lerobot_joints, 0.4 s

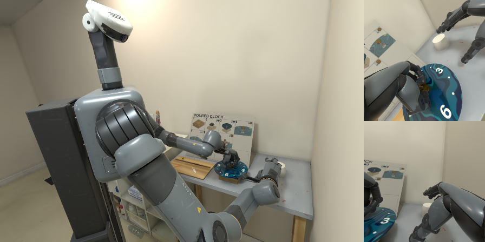R joints 20 24 -46 72 0 13 64, 626 1 78, 29 75 -59, 79 16 59, 96, tips 17 -13 122, 29 104 124, 6 107 125, -18 107 121. L joints 20 34 -54 108 -1 -84 83, 521 115 59, 0 0 -100, -94 -35 0, 7, tips 18 -29 107, 25 -62 109, 6 -44 69, -13 -40 61. Torso joints 778. Base. Camera 105 -595 592, 24 92 -30, 95 -28 -11
{"right_j1.pos": 19.9, "right_j2.pos": 24.0, "right_j3.pos": -45.6, "right_j4.pos": 72.5, "right_j5.pos": 0.2, "right_j6.pos": 13.3, "right_j7.pos": 64.3, "right_grip.pos": 100, "right_thumb_x.pos": 16.8, "right_thumb_y.pos": -13.1, "right_thumb_z.pos": 121.7, "right_index_x.pos": 28.9, "right_index_y.pos": 104.3, "right_index_z.pos": 124.1, "right_middle_x.pos": 5.6, "right_middle_y.pos": 107.1, "right_middle_z.pos": 124.7, "right_ring_x.pos": -18.0, "right_ring_y.pos": 106.9, "right_ring_z.pos": 121.4, "left_j1.pos": 19.9, "left_j2.pos": 34.1, "left_j3.pos": -54.3, "left_j4.pos": 108.0, "left_j5.pos": -1.2, "left_j6.pos": -84.0, "left_j7.pos": 82.8, "left_grip.pos": 8, "left_thumb_x.pos": 17.6, "left_thumb_y.pos": -29.1, "left_thumb_z.pos": 107.0, "left_index_x.pos": 25.3, "left_index_y.pos": -62.0, "left_index_z.pos": 108.5, "left_middle_x.pos": 5.6, "left_middle_y.pos": -43.7, "left_middle_z.pos": 68.9, "left_ring_x.pos": -13.2, "left_ring_y.pos": -40.2, "left_ring_z.pos": 60.7, "t1.pos": 777.7, "forward.pos": 0.0, "left.pos": 0.0, "turn_left.pos": 0.0}

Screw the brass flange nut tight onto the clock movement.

{"right_j1.pos": 20.0, "right_j2.pos": 23.9, "right_j3.pos": -45.7, "right_j4.pos": 72.2, "right_j5.pos": 0.3, "right_j6.pos": 13.3, "right_j7.pos": 64.4, "right_grip.pos": 100, "right_thumb_x.pos": 17.0, "right_thumb_y.pos": -12.6, "right_thumb_z.pos": 121.6, "right_index_x.pos": 29.3, "right_index_y.pos": 106.0, "right_index_z.pos": 124.1, "right_middle_x.pos": 5.6, "right_middle_y.pos": 107.4, "right_middle_z.pos": 124.6, "right_ring_x.pos": -17.6, "right_ring_y.pos": 106.9, "right_ring_z.pos": 121.5, "left_j1.pos": 27.1, "left_j2.pos": 54.4, "left_j3.pos": -59.8, "left_j4.pos": 112.6, "left_j5.pos": 26.8, "left_j6.pos": -46.9, "left_j7.pos": 40.7, "left_grip.pos": 0, "left_thumb_x.pos": 17.8, "left_thumb_y.pos": -36.7, "left_thumb_z.pos": 104.4, "left_index_x.pos": 24.3, "left_index_y.pos": -54.0, "left_index_z.pos": 104.5, "left_middle_x.pos": 5.6, "left_middle_y.pos": -43.8, "left_middle_z.pos": 64.9, "left_ring_x.pos": -13.2, "left_ring_y.pos": -40.8, "left_ring_z.pos": 57.7, "t1.pos": 777.6, "forward.pos": 0.0, "left.pos": 0.0, "turn_left.pos": 0.0}
